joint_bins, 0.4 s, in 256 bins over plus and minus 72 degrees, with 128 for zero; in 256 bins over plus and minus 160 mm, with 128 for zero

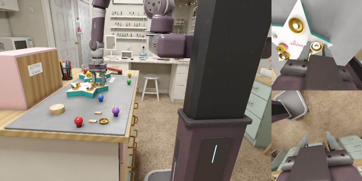R joints 13 23 32 115 0 11 -90, 349 -257 178, 0 0 -100, 98 -22 0, 63. L joints 55 44 41 84 1 10 -62, 266 477 58, 0 0 -100, -11 -99 0, 44. Torso joints 868. Base. Camera -646 351 348, 93 -10 -35, -10 -100 2

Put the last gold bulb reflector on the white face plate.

128 128 128 128 128 128 128 171 136 112 132 143 128 125 135 119 128 128 128 128
